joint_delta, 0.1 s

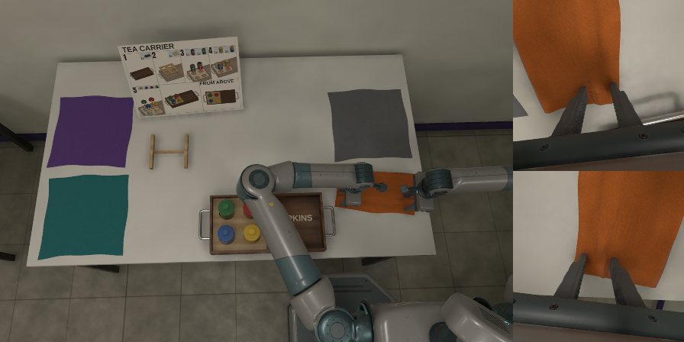R joints 93 35 -103 123 85 -79 4, 482 -127 15, 0 0 -100, 100 -9 0, 41. L joints 93 31 -104 119 86 -78 -8, 504 107 15, 0 0 -100, -100 9 0, 41. Torso joints 638. Base. Camera 141 436 1417, 32 0 -95, -1 -100 0

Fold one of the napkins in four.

R500499498506498501507500 L499502499507498500506500 B500500500
